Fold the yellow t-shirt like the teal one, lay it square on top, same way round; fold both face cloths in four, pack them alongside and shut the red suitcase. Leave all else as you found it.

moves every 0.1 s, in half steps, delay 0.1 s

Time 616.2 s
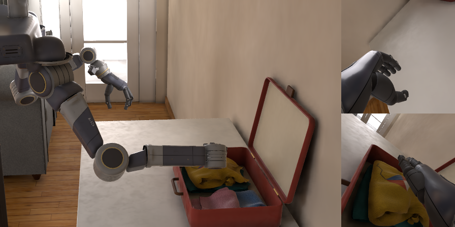C521 R534706647504592540508460591030t555604574i527644597m504653602r483644598l460623585e460667584 L451689760500600500400500503050t514485624i521421625m504420625r487421621l472418609e358675760

R497516501496498501500
R497518503
R497518503498498499500
R496518501496498501500
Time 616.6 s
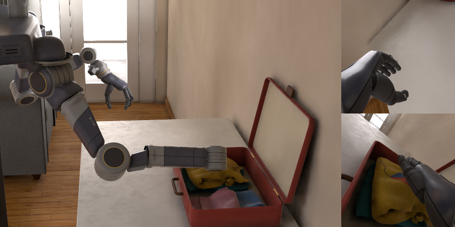C521 R534709647503593538506462592030t555604574i527644597m504653602r483644598l460623585e461667584 L451689760500600500400500503050t514485624i521421625m504420625r487421621l472418609e358675760

R496516499496498501500e508494501
R497516501
R497516501
R496518501498500499500
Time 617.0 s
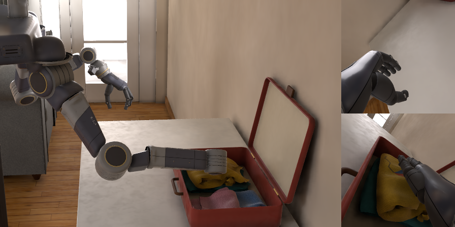C521 R534714647502593536505464593030t555604574i527644597m504653602r483644598l460623585e461667585 L451689760500600500400500503050t514485624i521421625m504420625r487421621l472418609e358675760

R496516501
R496516501
R497516501498500499500
R498516499
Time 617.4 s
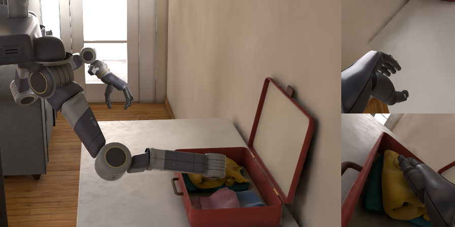C521 R533717648502594535505465594030t555604574i527644597m504653602r483644598l460623585e461668586 L451689760500600500400500503050t514485624i521421625m504420625r487421621l472418609e358675760

R496514499
R496510499
R498506499
hold
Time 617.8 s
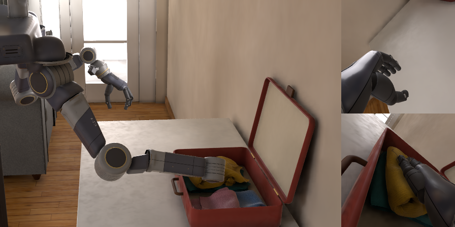C521 R533721648503594534505466594030t555604574i527644597m504653602r483645597l460623585e461669587 L451689760500600500400500503050t514485624i521421625m504420625r487421621l472418609e358675760

hold
hold
Rr499500500l500500501
R498498499
R498492499
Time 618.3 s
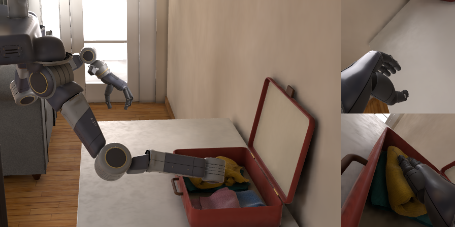C521 R533721648503594534505465594030t555604574i527644596m504653602r482645597l460624584e461669587 L451689760500600500400500503050t514485624i521421625m504420625r487421621l472418609e358675760

R498482499l500499500
R498474499l500501499
R499470497l500500499
R499468496r501500500
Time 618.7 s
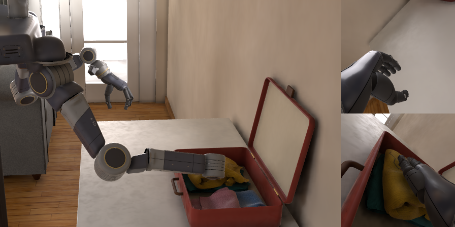C521 R533716647503594534505466594030t555604574i527644597m504653602r482645597l460624584e460668586 L451689760500600500400500503050t514485624i521421625m504420625r487421621l472418609e358675760

R498468495497500501500l500499501e503486486
R499470491496504501500e502486482
R498472487496506501500
R496472482494506500500
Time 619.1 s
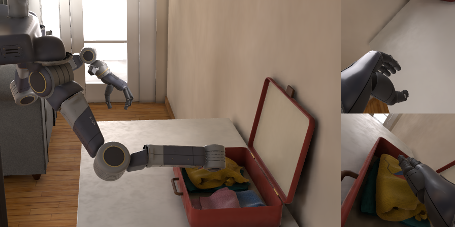C521 R533710645503595532508468595030t555604574i527644597m504653602r483645597l460623585e460666582 L451689760500600500400500503050t514485624i521421625m504420625r487421621l472418609e358675759

R497474473493504502500
R496476469493504502500
R497480467494506500500
R497484467496506501500
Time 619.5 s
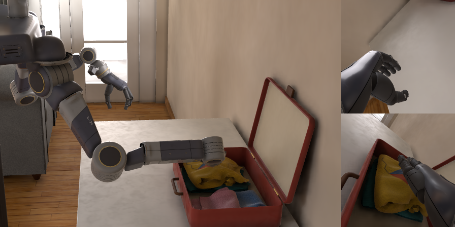C521 R532705639504596526512474596030t555604574i527644597m504653602r483645597l460623585e458665578 L451689760500600500400500503050t514485624i521421625m504420625r487421621l472418609e358675760

R497488473496504501500
R498492480
R498494487
hold
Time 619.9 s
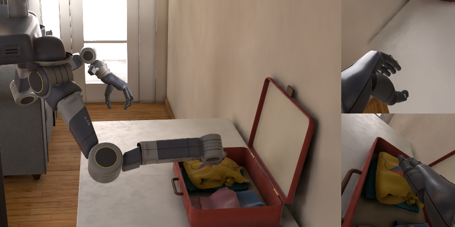C521 R532703634504597524513476596030t555604574i527644597m504653602r483645597l460623585e457664576 L451689760500600500400500503050t514485624i521421625m504420625r487421621l472418609e358675760

hold
hold
Rt503498501i499498502m500499501
Rt519481512i496490511m499482515r500491508l500499501
Rt522452530i492482517m499428521r502454523l502482513
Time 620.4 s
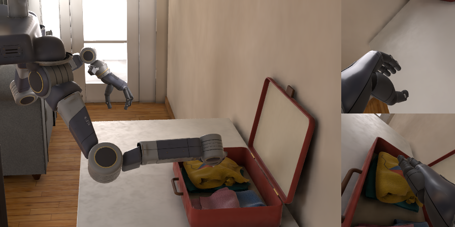C521 R532703634504597524513476596030t557603575i526643598m504652603r483645597l460623585e457664576 L451689760500600500400500503050t514485624i521421625m504420625r487421621l472418609e358675760

Rt500424545i490468523m501398489r505411506l511439515
Rt457409540m503415460r507410467l517421486
Rt445428522i496480510m503460456r506442451l514439463
Rt458457505r503482464l511475463
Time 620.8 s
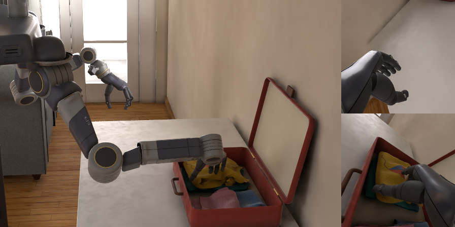C521 R532703634504597524513476596047t551518624i516612621m505547590r489547593l470548590e457664576 L451689760500600500400500503050t514485624i521421625m504420625r487421621l472418609e358675760

Rt481480497m500498493l506497484
Rt489493498m500500495r500499494l502500493
R498492499r500500495
R498480499497502501500
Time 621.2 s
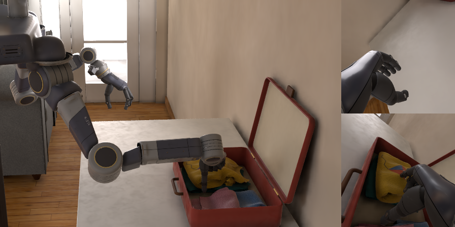C521 R532703634504597524513476596071t517488623i515606624m506544575r490539568l479539561e457664576 L451689760500600500400500503050t514485624i521421625m504420625r487421621l472418609e358675760

R498464499496504501500t498503501i500497501m500500499r500501498l500500498
R497452501496504501500t499508502i500492502m500500497r500501498l500500498e505480485
R497448501496508501500t500503501i500497501m500500499r500501500l500500499e504478482
R497450501495516502500t500499500i500501500r500500501
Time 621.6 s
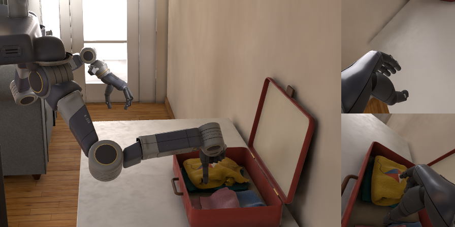C521 R532693634504598521518479596063t515494625i515600625m506544573r490540565l479539559e458660573 L451689760500600500400500503050t514485624i521421625m504420625r487421621l472418609e358675760

R498458499495522502500t500497499m500500501l500500501
R499464497494524504500i500501500m500500501
R499468496492526504500i500499500
R500472494492528504500
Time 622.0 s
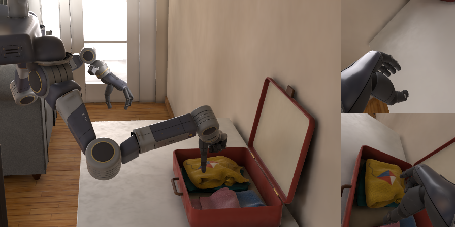C521 R532685633504599515535484592067t515491624i515603625m506544574r490540566l479539560e456658569 L451689760500600500400500503050t514485624i521421625m504420625r487421621l472418609e358675760

R500474494494528504500t500501500i500499500
R499476491494528504500e497482484
R499478491492528504500t500502501i500499501
R501478492492528504500
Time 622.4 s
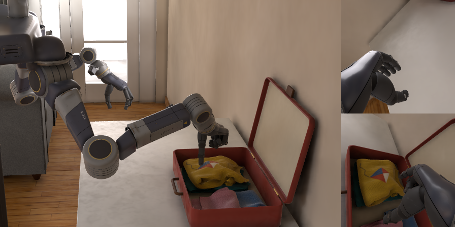C521 R533681632504599510553490584066t515492624i515602625m506544574r490540566l479539560e455655567 L451689760500600500400500503050t514485624i521421625m504420625r487421621l472418609e358675759

R501480492494526504500
R501480492494526504500i500499500
R501480492492528504500t500502501i500497501
R501478492492528504500t500507502i500492502m500500498r500500498l500500499
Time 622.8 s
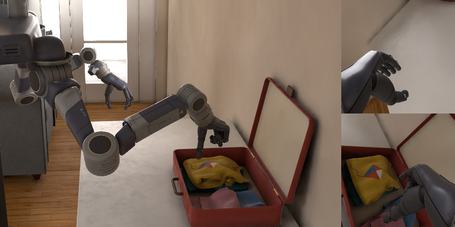C521 R533676629502600504569496572064t515493625i515600625m506544574r490540566l479539560e456652565 L451689760500600500400500503050t514485624i521421625m504420625r487421621l472418609e358675759

R501478492497526503500t500501500i500497500m499500500r499500500l501500500
R501478492499528504500t500507501i500491501m500500499r500500498l500500499e506482494
R501476492503528503500t500498499i500504499m500500501r500500501l500500501e506482494
R503476492506526502500t500507501i500494501m500500499r500500499l500500499
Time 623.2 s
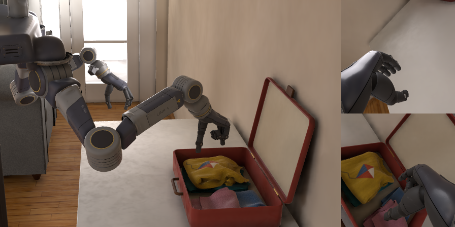C521 R534672628500600501583499556055t515498626i515593627m506544573r490540565l479539559e457648564 L451689760500600500400500503050t514485624i521421625m504420625r487421621l472418609e358675759

R505476493508526503500t500498499i500504499m500500501r500500501l500500501
R504478495508528503500t500502500i500497500m501500500l501500500
R506478494508528503500t500497499i500504499m500500501l500500501
R506476494508528503500t500504500i500496500m500500499r500500499l500500499
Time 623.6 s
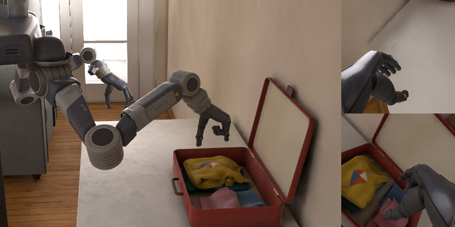C521 R535666626499600508594498535054t515499625i515593626m507544574r490540566l479539560e458646563 L451689760500600500400500503050t514485624i521421625m504420625r487421621l472418609e358675760

R508478494508528503500t500499499i500502499m500500501r499500500l500499500
R508478494508526503500t500504500i500496500m500500499r500500499l500500499
R508478494508524503500t500498499i500503499m500500501r500500501l500500501
R508480496506524502500e512484502
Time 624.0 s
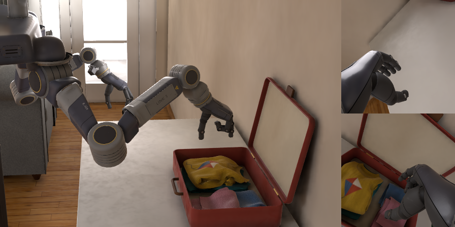C521 R537662625499599514599499517052t515501625i515592626m506544574r490540565l478539559e460645564 L451689760500600500400500503050t514485624i521421625m504420625r487421621l472418609e358675760

R506486496504520501500i500502500
R503490497504514501500
R501492498
R500496500500502500500
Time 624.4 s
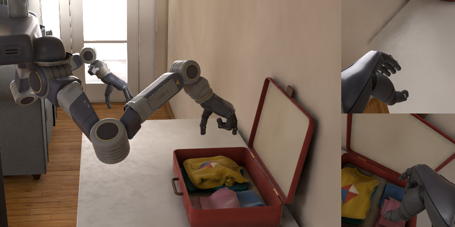C521 R539659625499599517600500504055t515499624i515594626m506544574r490540566l478539560e462643564 L451689760500600500400500503050t514485624i521421625m504420625r487421621l472418609e358675760

hold
hold
hold
R497494501503504499500
R499488502505508498500t500501500i500501499
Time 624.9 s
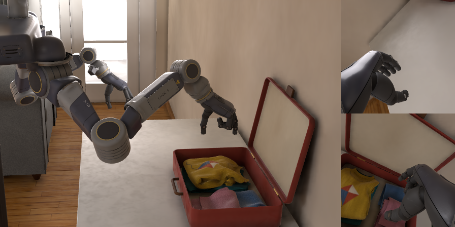C521 R539659625500599517600500503055t515499624i515594626m506544575r490540566l478539560e462643565 L451689760500600500400500503050t514485624i521421625m504420625r487421621l472418609e358675760

R501484503508512496500i500500499
R502480505510518495500i500501500
R506474506513522494500i500499500
R508472507515524495500
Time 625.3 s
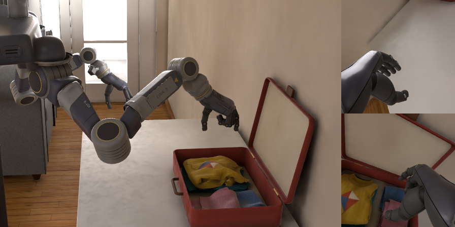C521 R540656626504597522600497494054t515500624i515594625m506544575r490540566l478539560e462643565 L451689760500600500400500503050t514485624i521421625m504420625r487421621l472418609e358675760

R510472508515526495500
R512472508515526493500t500501500e512494508
R514472509515526493500
R514472509515526495500i500499500
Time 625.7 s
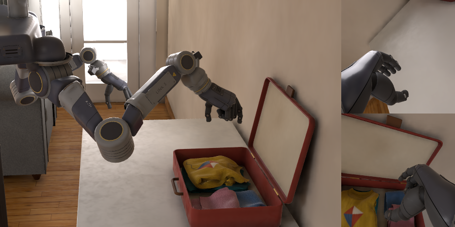C521 R543649628515593533596494472053t515500624i515593625m506544575r490540566l478539560e465643567 L451689760500600500400500503050t514485624i521421625m504420625r487421621l472418609e358675760

R516472508515524495500
R516474508515524493500
R516474508513526492500
R518476508513526492500t500501500
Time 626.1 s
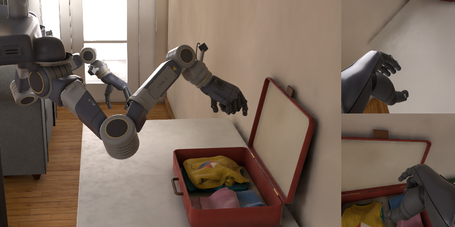C521 R547644630525589539589494455052t515501624i515592625m506544575r490540566l478539560e468642570 L451689760500600500400500503050t514485624i521421625m504420625r487421621l472418609e358675760

R521476507515526495500
R521476505515526495500i500499500e519488519
R521476507515526493500
R521478507515526493500
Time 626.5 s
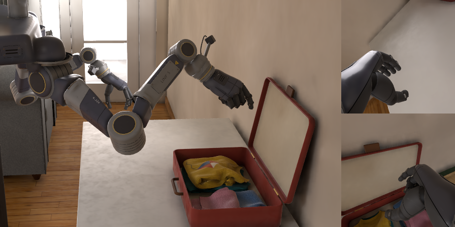C521 R553638632539582542577497436051t515501624i515592625m506544575r490540566l478539560e473640576 L451689760500600500400500503050t514485624i521421625m504420625r487421621l472418609e358675759

R521478505513526492500
R523478508509526493500
R525478509507526492500
R528478510505528491500t500501500
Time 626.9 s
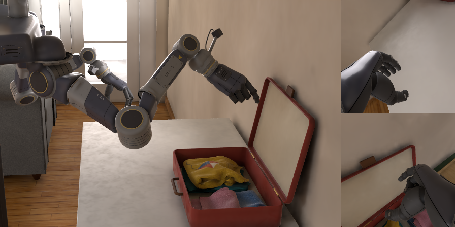C521 R559633634551576540562499422051t515502624i515591625m506544575r490540566l478539560e478638582 L451689760500600500400500503050t514485624i521421625m504420625r487421621l472418609e358675759

R531480509503530491500e527474537
R533480509503528491500
R535480510503528491500
R537480511503528491500i500499500
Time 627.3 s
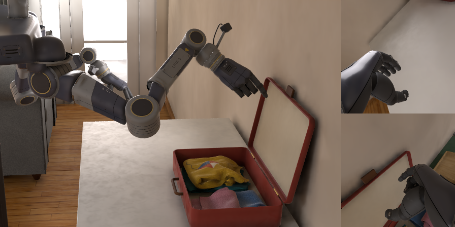C521 R567629635564571530544498410050t515502624i515591625m506544575r490540566l478539560e484633591 L451689760500600500400500503050t514485624i521421625m504420625r487421621l472418609e358675760

R538480511504528489500
R538482511506528489500
R535482510503526491500
R531486509503522492500
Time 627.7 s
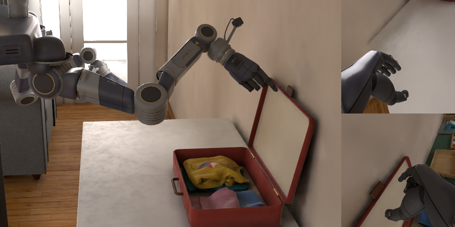C521 R577625637574565517524499403050t515502624i515591625m506544575r490540566l478539560e488627603 L451689760500600500400500503050t514485624i521421625m504420625r487421621l472418609e358675760

R523490506502518494500
R514492503501512496500
R506494500
hold
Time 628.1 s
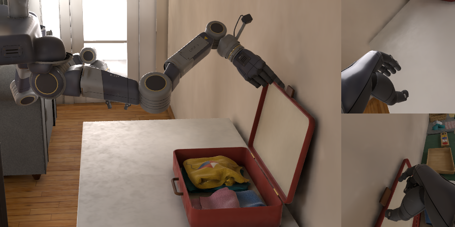C521 R582623639578562509512499401050t515502624i515591625m506544575r490540566l478539560e490624610 L451689760500600500400500503050t514485624i521421625m504420625r487421621l472418609e358675760

hold
hold
R501502498t500501500
R504504499e501492503
R507506498
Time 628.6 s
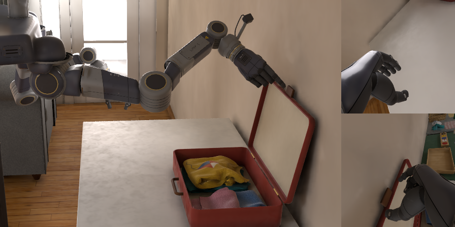C521 R582623638578562509512499401050t515502624i515591625m506544575r490540566l478539560e490624610 L451689760500600500400500503050t514485624i521421625m504420625r487421621l472418609e358675760

R510508497t500501500i500499500
R513512498
R515512499
R515514501
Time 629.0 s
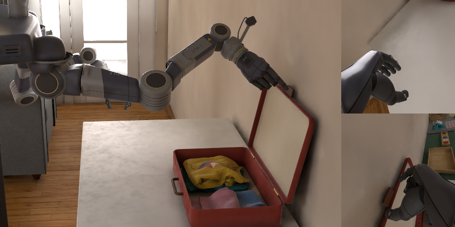C521 R585625638578562509512499401049t516503624i515590625m506544575r490540566l478539560e490624611 L451689760500600500400500503050t514485624i521421625m504420625r487421621l472418609e357675759

R515514501t500502500i500499500
R515514499
R515512499i500498500
R515510501
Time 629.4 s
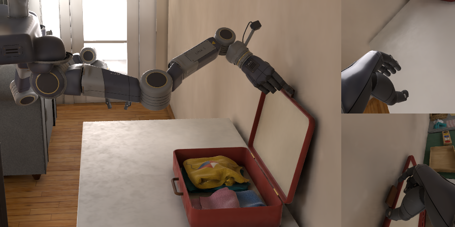C521 R590629638578562509512499401047t516505624i515589625m506544575r490540566l478539560e490624614 L451689760500600500400500503050t514485624i521421625m504420625r487421621l472418609e357675759

R512510502t500502500i500497500
R508506501i500499500
R504504499
hold
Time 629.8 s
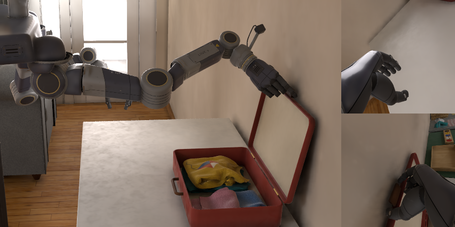C521 R593631639578562509512499401044t516506624i515587625m506544575r490540566l478539560e490624617 L451689760500600500400500503050t514485624i521421625m504420625r487421621l472418609e357675759

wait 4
R497498497
hold
hold
hold
Rt500502500i500498500
Rt500509500i500490500m500500499r500500499l501500499
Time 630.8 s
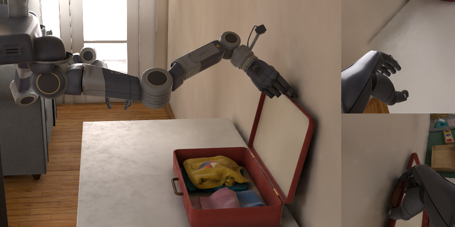C521 R593631639578562509512499401043t516507624i515587625m506544575r490540566l478539560e490624616 L451689760500600500400500503050t514485624i521421625m504420625r487421621l472418609e357675759

Rt500504500i500496500m500500499l501500500
Rt500508500i500492500l501500499
Rt500515499i501486499m500500497r500500497l500500498
Rt500503500i500496500m500500501r500500501l500501500
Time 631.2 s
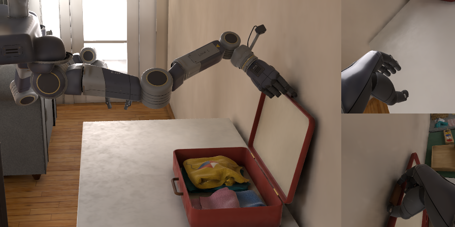C521 R593631639578562509512499401033t515514624i515579625m506544574r490540566l479539559e490624616 L451689760500600500400500503050t514485624i521421625m504420625r487421621l472418609e357675759

Rt500504500i500496500m500500501r500500501
Rt501514498i501486498m500500499r500501499l500500499
Rt502525495i503476494m500500497r500500497l500500497
Rt502527494i503475493m500500497
Rt502531493i503472492m500500497r500500497l501501498
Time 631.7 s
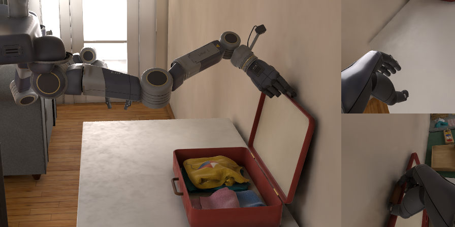C521 R593631639578562509512499401028t515516624i516575625m506544571r490540563l479540557e490624616 L451689760500600500400500503050t514485624i521421625m504420625r487421621l472418609e357675759

Rm500500497r500500497l501501498
Rm500500497l501501498
Rt502530492m500500497r500500497l500500498
hold
R497500497m500500497r500501497l500500498
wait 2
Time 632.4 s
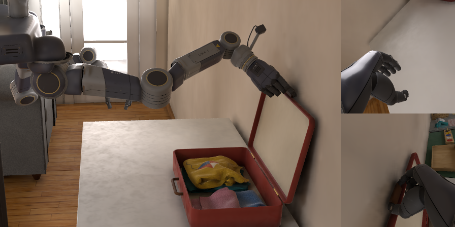C521 R593631639578562509512499401028t515516624i515575625m506544565r490541557l479541552e490624616 L451689760500600500400500503050t514485624i521421625m504420625r487421621l472418609e357675759

Ri504472492m500501498r499501499l500501498
hold
hold
Rr500501499
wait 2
R495498496
R491498497
R487496495
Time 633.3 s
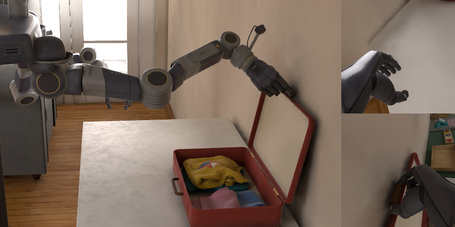C521 R592631639578562509512499401029t516516624i516575625m506545563r490542556l478542551e490624616 L451689760500600500400500503050t514485624i521421625m504420625r487421621l472418609e357675759

R482496496
R479496495
R477496494
R477496494
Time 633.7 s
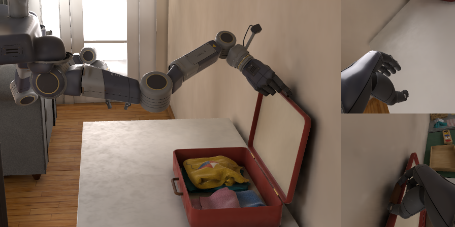C521 R589630638578562509512499401029t516516624i516575625m506545563r490542556l478542551e490625613 L451689760500600500400500503050t514485624i521421625m504420625r487421621l472418609e357675759

R477496494
R477496494
R477496494
R477498494
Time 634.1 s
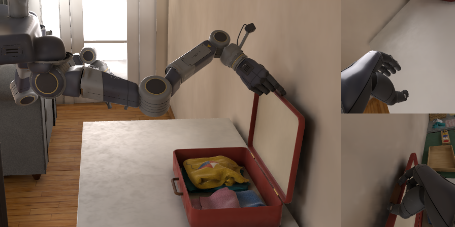C521 R583630638578562509512499401029t516516624i516575625m506545563r490542556l478542551e489628609 L451689760500600500400500503050t514485624i521421625m504420625r487421621l472418609e357675759

R477498494e498504487
R480498495e500498489
R483498494
R487498495
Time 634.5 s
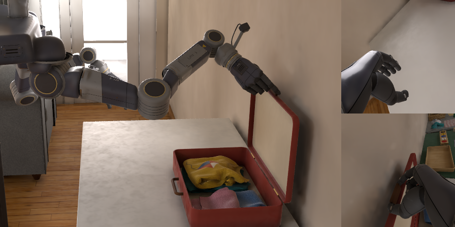C521 R580629637578562509512499401029t516516624i516575625m506545563r490542556l478542551e489629607 L451689760500600500400500503050t514485624i521421625m504420625r487421621l472418609e358675760

R489498496
hold
hold
hold
Re500510511
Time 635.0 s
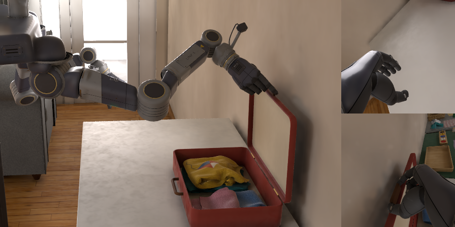C521 R578629637578562509512499401029t516516624i516575625m506545563r490542556l478542551e488629605 L451689760500600500400500503050t514485624i521421625m504420625r487421621l472418609e357675759

Re498532525
Re495542532
Re493542538
Re492540542
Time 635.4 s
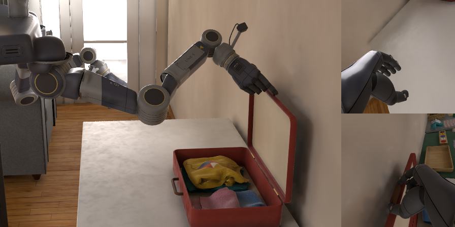C521 R578629637578562509512500401029t516516624i516575625m506545563r490542556l478542551e487637611 L451689760500600500400500503050t514485624i521421625m504420625r487421621l472418609e357675759

Re491536544
Re491532545
Re488530547
Re487526549
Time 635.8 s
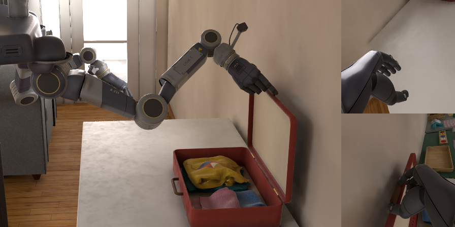C521 R578629637578562509512500401029t516516624i516575625m506545563r490542556l478542551e485645621 L451689760500600500400500503050t514485624i521421625m504420625r487421621l472418609e357675759

R499498497501502498500e485522548
Re485518550
Re484514552
R497498497500500500500e482510551
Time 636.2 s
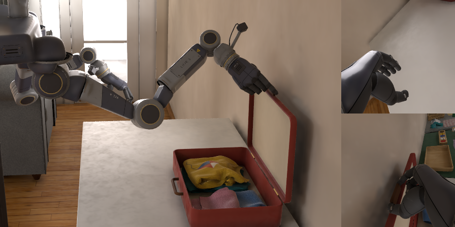C521 R578629637578562509512500401029t515516624i516575625m506545563r490542556l478542551e482649632 L451689760500600500400500503050t514485624i521421625m504420625r487421621l472418609e358675760

Re482506551
Re482504551
Re482500551
Re482494551
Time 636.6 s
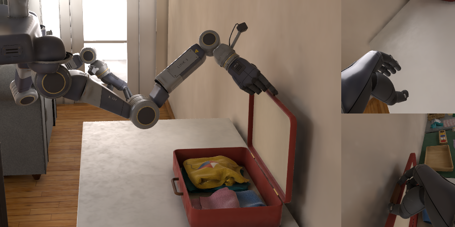C521 R578629637578562509512500401029t515516624i516575625m506545563r490542556l478542551e478650643 L451689760500600500400500503050t514485624i521421625m504420625r487421621l472418609e358675760

Re478492550
R493500495
R485500495
R475500493
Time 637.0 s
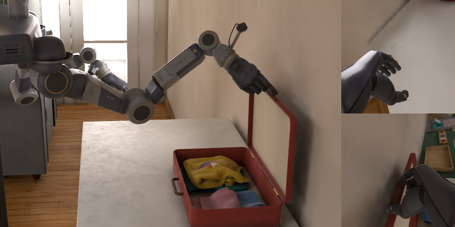C521 R577629637578562509512500401029t515516624i516575625m506545563r490542556l478542551e475650650 L451689760500600500400500503050t514485624i521421625m504420625r487421621l472418609e357675759

R467500493501500498500
R460502493t503530492r500501500
R456504491501500498500
R456506491
